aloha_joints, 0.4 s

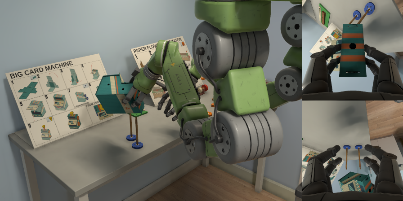R joints 12 2 36 74 85 -127 -114, 564 -136 904, 23 60 -77, -94 35 0, 59, tips 18 -38 147, 18 38 146, -18 38 147, -18 -38 147. L joints -26 -27 75 77 13 -102 3, 566 49 1029, 70 1 -71, -47 76 -46, 47, tips 19 31 146, 18 -32 146, -18 -32 146, -18 32 146. Torso joints 707. Base. Camera -249 721 1426, 68 -64 -37, -69 -72 -3
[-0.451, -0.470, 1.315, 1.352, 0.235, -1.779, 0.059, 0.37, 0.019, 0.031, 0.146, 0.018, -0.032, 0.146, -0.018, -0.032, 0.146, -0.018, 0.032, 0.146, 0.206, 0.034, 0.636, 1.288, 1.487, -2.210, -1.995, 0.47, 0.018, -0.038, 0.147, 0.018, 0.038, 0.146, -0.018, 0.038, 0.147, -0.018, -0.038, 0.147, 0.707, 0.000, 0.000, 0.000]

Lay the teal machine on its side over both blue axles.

[-0.529, -0.406, 1.283, 1.316, 0.186, -1.800, -0.407, 0.26, 0.019, 0.022, 0.144, 0.018, -0.018, 0.143, -0.018, -0.018, 0.143, -0.018, 0.018, 0.143, 0.206, 0.034, 0.636, 1.288, 1.488, -2.211, -1.995, 0.47, 0.018, -0.038, 0.147, 0.018, 0.038, 0.146, -0.018, 0.038, 0.147, -0.018, -0.038, 0.147, 0.707, 0.000, 0.000, 0.000]
